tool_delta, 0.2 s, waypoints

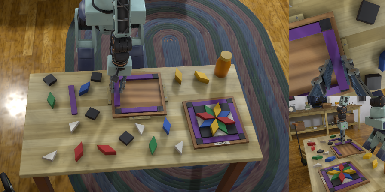R -61 1278 948, -8 100 -1, -99 -8 -9, 24. Base. Camera 1334, 4 81 58, 100 -4 0

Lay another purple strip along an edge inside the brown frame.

R500498505500500499494 B500500500
